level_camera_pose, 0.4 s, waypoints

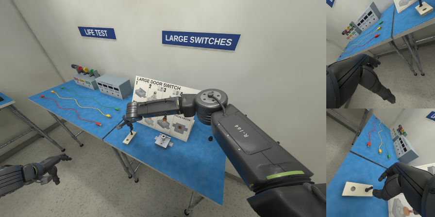R -193 483 402, 0 100 0, -64 0 77, 15, tips 13 20 104, 13 59 105, 6 37 62, -8 34 56, -18 33 50. L -451 526 190, 0 100 0, 17 0 -99, 81, tips 13 10 103, 18 -89 104, 3 -90 105, -11 -90 102, -24 -88 86. Base. Head -10 40. Camera 562, 0 65 76, 100 1 0
R452621350500600500436500577015t500500500i500500500m500500500r500500500l500500500 L387632298500600500517500401081t500500500i500500500m500500500r500500500l500500500 B500500500 E500500

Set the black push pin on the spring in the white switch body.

R452627350500600500436500577002t500506500i500494500l501500499
